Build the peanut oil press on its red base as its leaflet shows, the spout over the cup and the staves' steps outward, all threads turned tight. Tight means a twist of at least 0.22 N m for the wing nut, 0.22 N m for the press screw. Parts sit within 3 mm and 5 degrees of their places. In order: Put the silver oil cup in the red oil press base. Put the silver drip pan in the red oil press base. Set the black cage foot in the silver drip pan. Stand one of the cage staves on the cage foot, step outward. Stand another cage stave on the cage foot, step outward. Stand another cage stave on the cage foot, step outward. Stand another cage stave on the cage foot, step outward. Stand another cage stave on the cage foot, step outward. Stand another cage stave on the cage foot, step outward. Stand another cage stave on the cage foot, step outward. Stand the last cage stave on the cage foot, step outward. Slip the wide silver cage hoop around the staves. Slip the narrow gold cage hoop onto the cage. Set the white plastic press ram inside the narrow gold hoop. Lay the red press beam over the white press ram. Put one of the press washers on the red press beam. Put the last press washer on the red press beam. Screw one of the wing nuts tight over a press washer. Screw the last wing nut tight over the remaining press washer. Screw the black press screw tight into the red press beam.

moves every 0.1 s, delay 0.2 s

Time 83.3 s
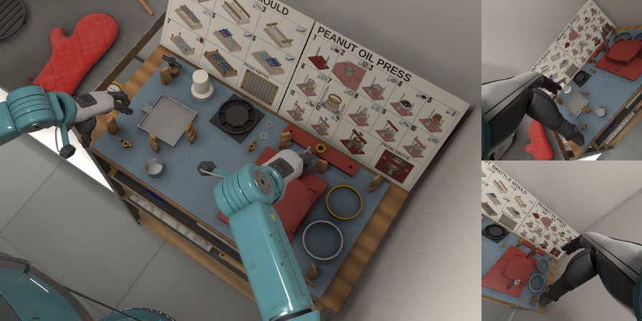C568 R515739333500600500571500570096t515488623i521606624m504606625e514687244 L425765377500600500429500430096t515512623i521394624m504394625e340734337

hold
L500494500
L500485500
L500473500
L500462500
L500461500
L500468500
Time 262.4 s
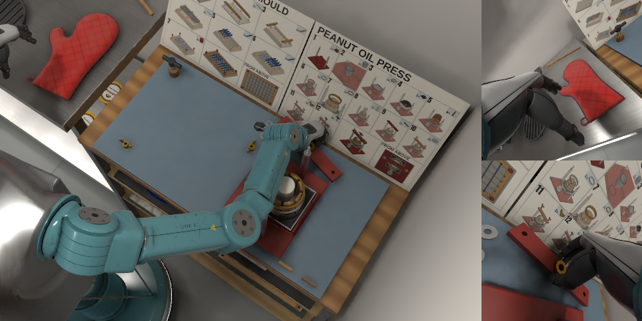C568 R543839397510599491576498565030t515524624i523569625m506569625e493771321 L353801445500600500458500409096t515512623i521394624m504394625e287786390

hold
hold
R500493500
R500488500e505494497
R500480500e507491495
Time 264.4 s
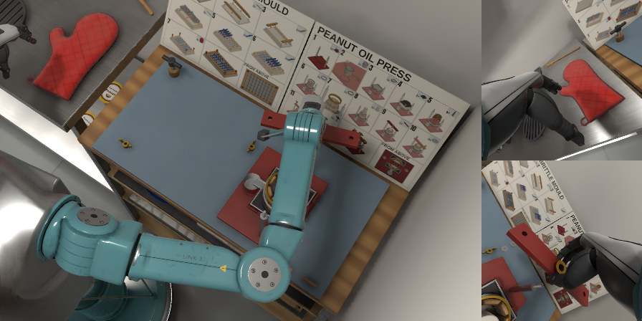C568 R535781380513599500509499600030t515524624i523569625m506569625e505740290 L353801445500600500458500409096t515512623i521394624m504394625e287786390

R489496475500469500500
R489497476500469501500
R489498476500469501500t501530489
R489499476500469501500
R488499475500469500500
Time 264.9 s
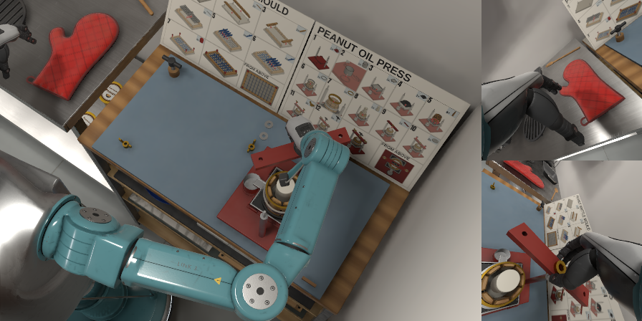C568 R529781369511599506458499591030t515524624i523569625m506569625e504733282 L353801445500600500458500409096t515512623i521394624m504394625e287786390

R488500476500469500500
R491502479500474500500
R493505484500480501500
R495509490500487501500
R497512495500493500500
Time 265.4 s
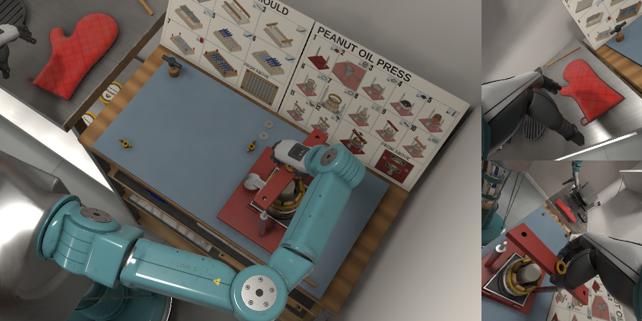C568 R524783358507599511420499560030t514524624i523568625m506569625e504733282 L353801445500600500458500409096t515512623i521394624m504394625e287786390

R498510498
R499505499
hold
hold
hold
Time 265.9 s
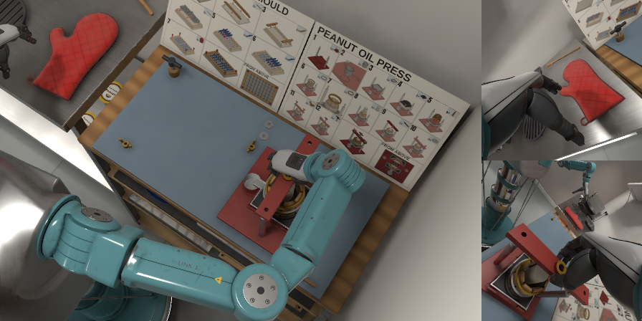C568 R523788356506599512417499555030t514524624i523568625m506569625e504734282 L353801445500600500458500409096t515512623i521394624m504394625e287786390

R499498500
R499499500500502501500
R498500499
R499499499
R499499500
R499500500
